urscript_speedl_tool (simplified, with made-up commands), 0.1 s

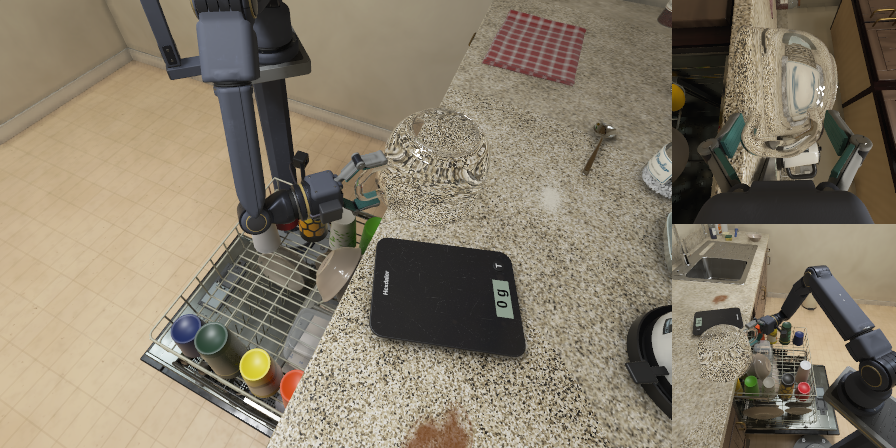R 85 450 416, 94 0 35, 0 -100 0, 96. Camera 1414, 1 82 58, 100 -1 0

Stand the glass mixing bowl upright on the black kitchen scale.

speedl(in_tool([0.000, 0.001, 0.007, 0.00, 0.00, 0.00]), a=5)
rq_move(107)
